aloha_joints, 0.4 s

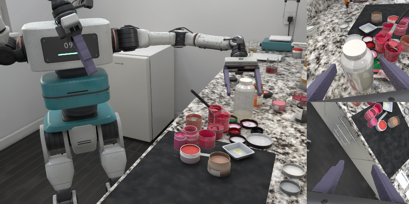R joints 163 10 -124 110 -32 47 155, 371 45 259, 32 29 -91, 94 0 33, 68. L joints 107 116 -104 83 -47 62 -69, 375 620 98, 76 -33 -56, -40 -92 0, 106. Torso joints 371. Camera 1251 -31 508, -88 28 -39, 31 95 -3
[1.867, 2.031, -1.822, 1.447, -0.813, 1.089, -1.213, 0.83, 2.850, 0.181, -2.156, 1.925, -0.565, 0.818, 2.710, 0.53, 0.371]

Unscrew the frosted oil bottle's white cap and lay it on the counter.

[1.878, 1.995, -1.909, 1.455, -0.787, 1.002, -1.237, 0.83, 2.851, 0.181, -2.156, 1.925, -0.565, 0.819, 2.710, 0.53, 0.371]
